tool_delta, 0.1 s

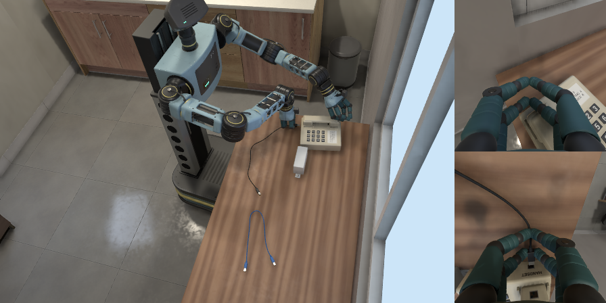R 108 1401 1171, 10 99 7, 22 -9 97, 0, tips 19 -4 129, 19 5 130, -19 12 131, -19 -10 131. L 348 1335 1126, 50 71 -50, -70 -1 -72, 0, tips 19 5 130, 19 -8 130, -19 -8 131, -19 5 128. Base. Camera 1422, -10 80 59, 99 13 0

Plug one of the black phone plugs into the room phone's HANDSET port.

R498499502500500500500t500521487i500467476m500463476r500536475 L494497507501500501500t500498499i500504499m500504498r500499501 B500500500
